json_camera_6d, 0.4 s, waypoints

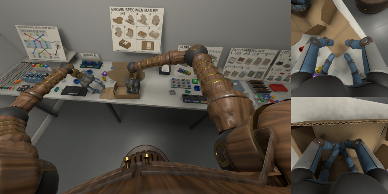R -130 -58 946, -13 57 81, -71 -62 33, 6, tips 0 -13 170, 12 0 172, 0 12 172, -13 0 171. L -421 -76 906, 52 48 71, 1 82 -57, 55, tips 0 37 179, 37 0 179, 0 -38 179, -38 0 179. Base. Head -8 56. Camera 763, 0 -56 -83
{"right": {"position": [-0.130, -0.058, 0.946], "rotation": [-0.691, 0.534, -0.487, -0.711, -0.622, 0.328], "gripper": 0.006, "thumb": [0.000, -0.013, 0.170], "index": [0.012, 0.000, 0.172], "middle": [0.000, 0.012, 0.172], "ring": [-0.013, 0.000, 0.171]}, "left": {"position": [-0.421, -0.076, 0.906], "rotation": [0.852, -0.305, -0.426, 0.012, 0.825, -0.566], "gripper": 0.055, "thumb": [0.000, 0.037, 0.179], "index": [0.037, 0.000, 0.179], "middle": [0.000, -0.038, 0.179], "ring": [-0.038, 0.000, 0.179]}, "base": [0.000, 0.000, 0.000], "head": [-0.138, 0.969]}

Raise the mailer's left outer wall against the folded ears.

{"right": {"position": [-0.131, -0.052, 0.955], "rotation": [-0.689, 0.532, -0.492, -0.711, -0.627, 0.318], "gripper": 0.026, "thumb": [0.000, -0.024, 0.178], "index": [0.022, 0.000, 0.177], "middle": [0.000, 0.022, 0.177], "ring": [-0.023, 0.000, 0.177]}, "left": {"position": [-0.419, -0.066, 0.913], "rotation": [0.851, -0.312, -0.423, 0.021, 0.824, -0.566], "gripper": 0.055, "thumb": [0.000, 0.037, 0.179], "index": [0.037, 0.000, 0.179], "middle": [0.000, -0.038, 0.179], "ring": [-0.037, 0.000, 0.179]}, "base": [0.000, 0.000, 0.000], "head": [-0.138, 0.969]}
